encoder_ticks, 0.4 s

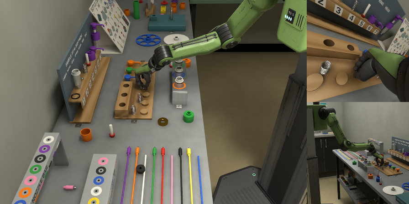R joints 2 32 82 -64 61, 457 -464 26, 0 0 -100, 55 -83 0, 3, tips 15 36 124, 24 55 126, 6 54 125, -10 41 62. Torso joints 815. Base. Camera 806 651 857, -26 -74 -62, -93 35 -3
2070,2410,2979,1319,2740,3,15,36,124,24,55,126,6,54,125,-10,41,62,815,0,0,2048

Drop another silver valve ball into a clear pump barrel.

2069,2417,3010,1277,2761,0,15,41,123,23,51,125,6,52,125,-10,42,60,815,0,0,2048
